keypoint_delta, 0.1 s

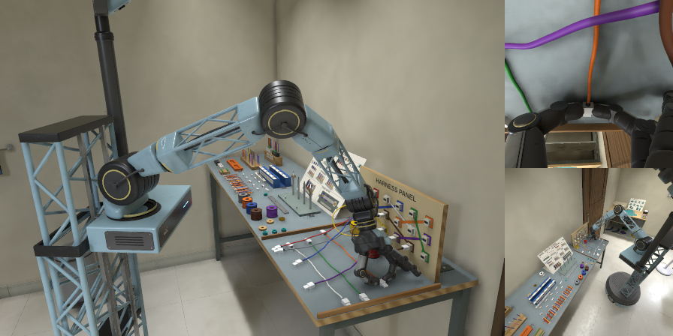R 391 714 1031, 19 91 -37, 94 -7 33, 11, tips 0 -20 156, 30 124 158, 0 15 159, -30 115 165. Base. Camera 719, -1 29 96, 100 4 0

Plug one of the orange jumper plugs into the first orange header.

R500486500510499502489501494t500523486i500493506m500464471r500492505
